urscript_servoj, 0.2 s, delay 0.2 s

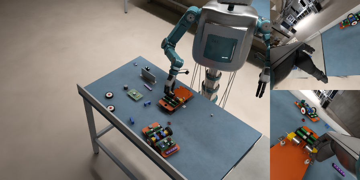R joints 5 30 -23 116 5 -78 57, 419 -246 61, 1 13 -99, 92 -38 -4, 17, tips 16 32 124, 23 64 125, 6 64 125. L joints 45 38 -15 122 41 -110 32, 467 279 327, 0 0 -100, -100 0 0, 96, tips 15 12 123, 21 -106 124, 4 -106 125. Torso joints 430. Base. Camera 1770 41 1389, -67 -28 -69, -38 92 0
servoj([0.0856, 0.5224, -0.3941, 2.0241, 0.0836, -1.3633, 0.9879]) # right
rq_move(209) # right
set_thumb([0.016, 0.032, 0.124]) # right
set_index([0.023, 0.064, 0.125]) # right
set_middle([0.006, 0.064, 0.125]) # right
servoj([0.7770, 0.6712, -0.2633, 2.1294, 0.7205, -1.9217, 0.5647]) # left
rq_move(0) # left
set_thumb([0.015, 0.012, 0.123]) # left
set_index([0.021, -0.106, 0.124]) # left
set_middle([0.004, -0.106, 0.125]) # left
set_torso([0.430])
set_base([0.000, 0.000, 0.0000])

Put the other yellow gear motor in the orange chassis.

servoj([0.0973, 0.4806, -0.4854, 2.0148, -0.1086, -1.4109, 1.0036]) # right
rq_move(248) # right
set_thumb([0.018, 0.062, 0.111]) # right
set_index([0.022, 0.049, 0.120]) # right
set_middle([0.005, 0.049, 0.118]) # right
set_base([0.000, 0.000, -0.0001])
